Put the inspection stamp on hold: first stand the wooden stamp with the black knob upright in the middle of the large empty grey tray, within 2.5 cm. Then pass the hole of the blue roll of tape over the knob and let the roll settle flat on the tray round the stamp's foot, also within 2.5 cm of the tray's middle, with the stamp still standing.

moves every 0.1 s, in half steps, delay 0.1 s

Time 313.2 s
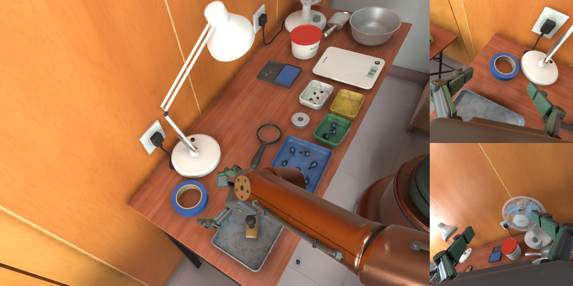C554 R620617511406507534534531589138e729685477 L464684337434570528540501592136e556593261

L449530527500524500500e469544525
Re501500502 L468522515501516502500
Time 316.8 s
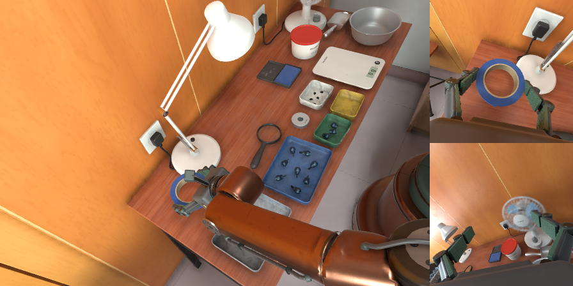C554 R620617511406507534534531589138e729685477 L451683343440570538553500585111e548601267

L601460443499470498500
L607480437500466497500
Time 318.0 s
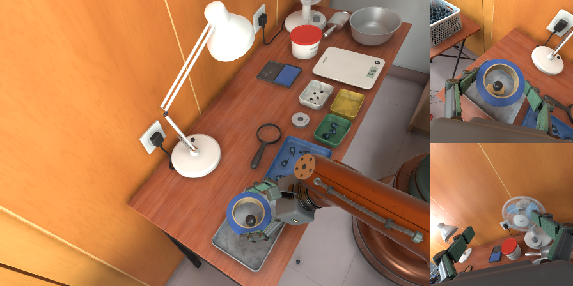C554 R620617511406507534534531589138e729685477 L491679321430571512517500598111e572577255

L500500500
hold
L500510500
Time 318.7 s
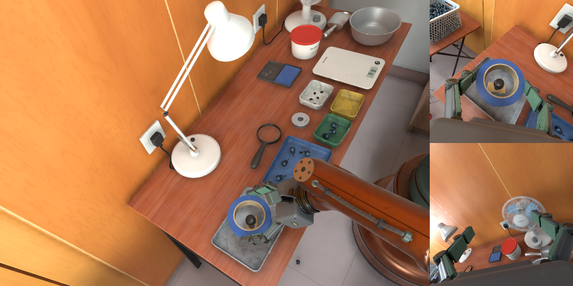C554 R620617511406507534534531589138e729685477 L491684321430571512517500598111e570579255

L503574500
L500558500
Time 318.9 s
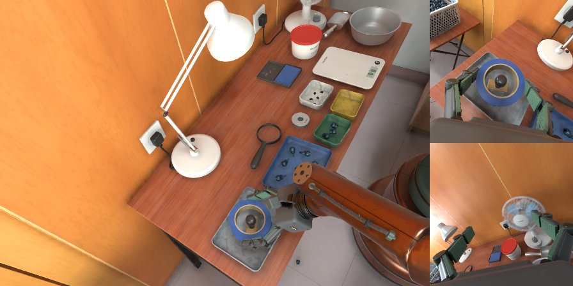C554 R620617511406507534534531589138e729685477 L491691321430571513517500598111e566583256

L502542499
L500530500
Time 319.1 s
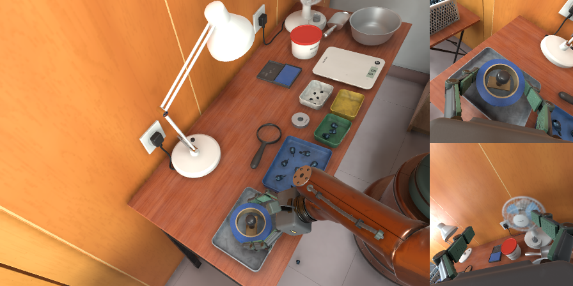C554 R620617511406507534534531589138e729685477 L491696321430571512517500598111e563586257

L503524500
L503518500
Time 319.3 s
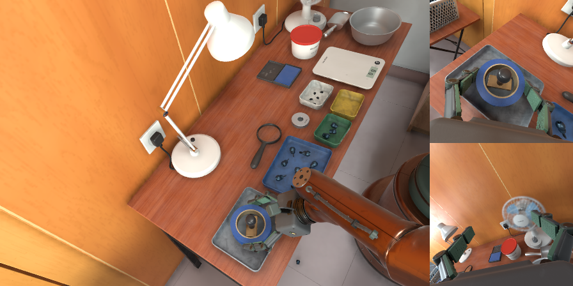C554 R620617511406507534534531589138e729685477 L491699321430571512517500599111e561588258

L502510499
L500504500
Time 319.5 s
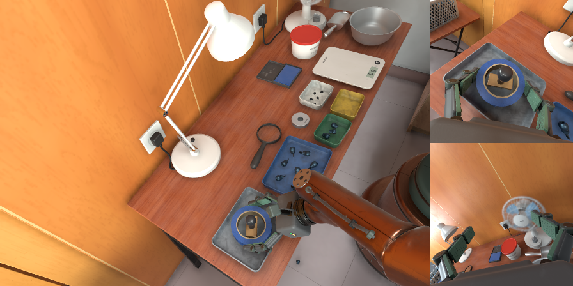C554 R620617511406507534534531589138e729685477 L491700321430571512517500598111e560589258

hold
hold
L500502500500500500517
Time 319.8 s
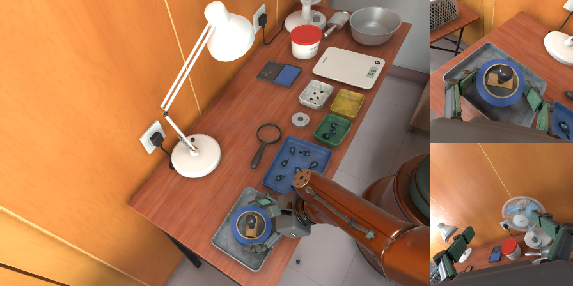C554 R620617511406507534534531589138e729685477 L491700321430571512517500598111e560589258

hold
hold
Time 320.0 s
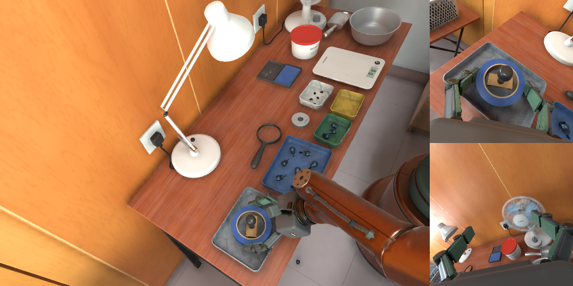C554 R620617511406507534534531589138e729685477 L491701321430571512517500599112e560589258

hold
hold
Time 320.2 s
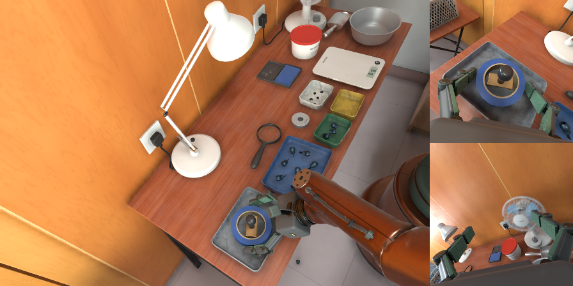C554 R620617511406507534534531589138e729685477 L491701321430571512517500599126e560590258

hold
L503492500
L507478499
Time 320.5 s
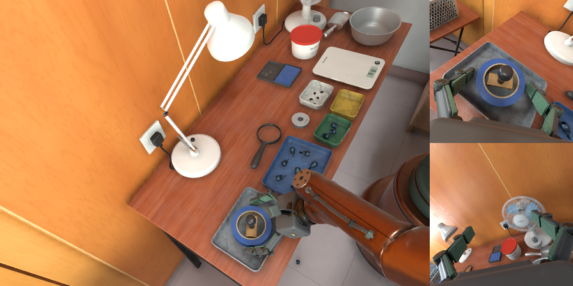C554 R620617511406507534534531589138e729685477 L491701321430571512517500599128e560590258

L514458498
L520440496
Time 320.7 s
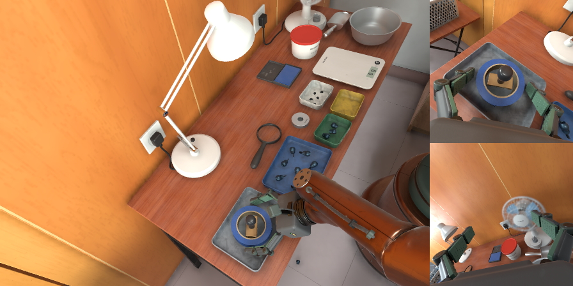C554 R620617511406507534534531589138e729685477 L491700321430571512517500598128e561589258

L529422493
L537408494
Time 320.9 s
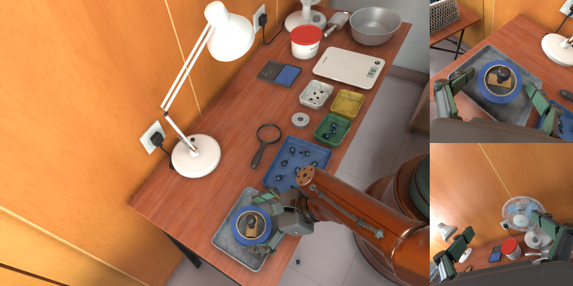C554 R620617511406507534534531589138e729685477 L493695321430571512517500599128e563586257

L543402491e576436478
L544402493e582440475
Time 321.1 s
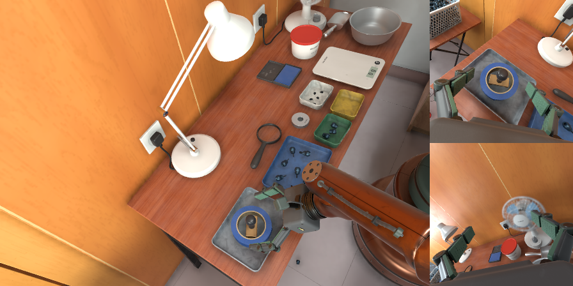C554 R620617511406507534534531589138e729685477 L496688320430571512517500599128e568580255

L542412493
L534426494
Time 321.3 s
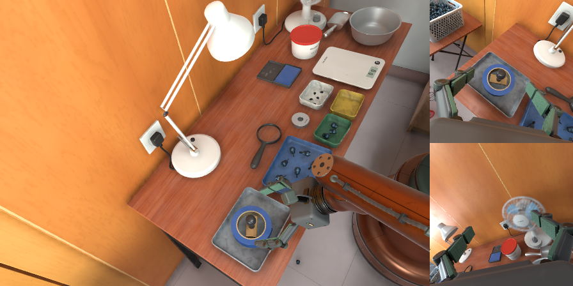C554 R620617511406507534534531589138e729685477 L499679320430571512517500599128e575575254

L524446494
L514470498
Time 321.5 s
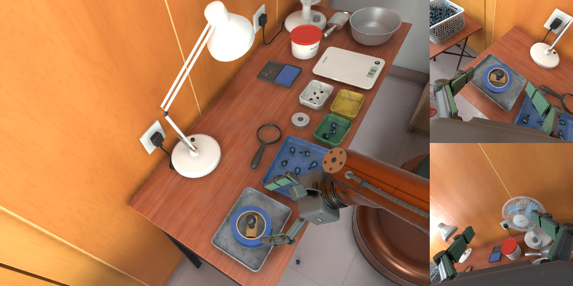C554 R620617511406507534534531589138e729685477 L503673319430571512517500599128e582571252

hold
hold
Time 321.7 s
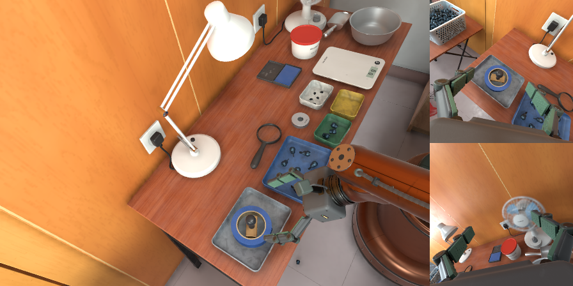C554 R620617511406507534534531589138e729685477 L504669319430571512517500599128e585568252

hold
hold
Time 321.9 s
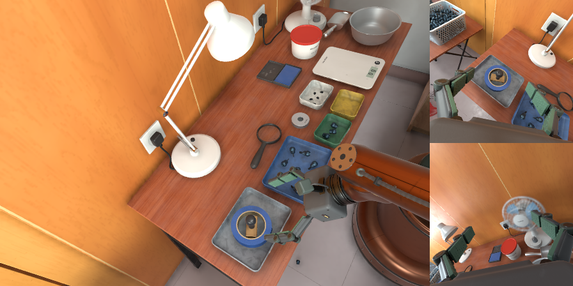C554 R620617511406507534534531589138e729685477 L504669319430571512517500599128e585568252

hold
hold
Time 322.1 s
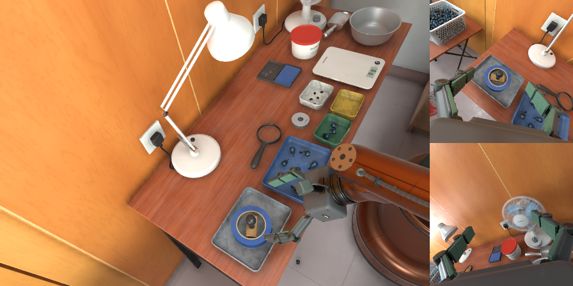C554 R620617511406507534534531589138e729685477 L504669319430571512517500598128e585568252

hold
hold
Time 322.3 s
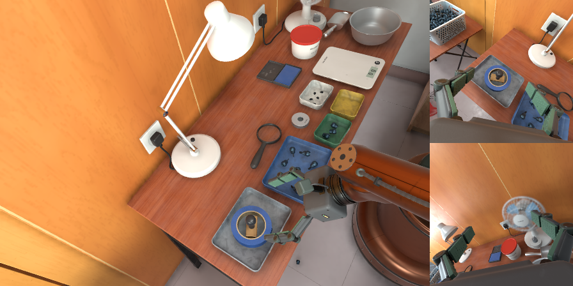C554 R620617511406507534534531589138e729685477 L504669319430571512517500599128e585568252

hold
hold
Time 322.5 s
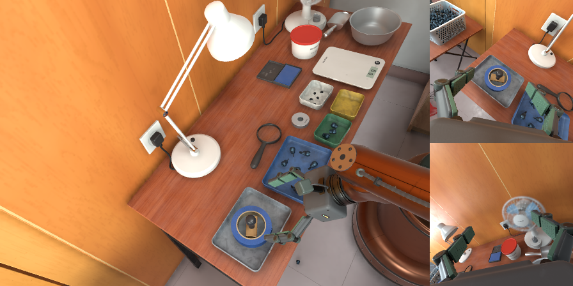C554 R620617511406507534534531589138e729685477 L504669319430571512517500599128e585568252

done
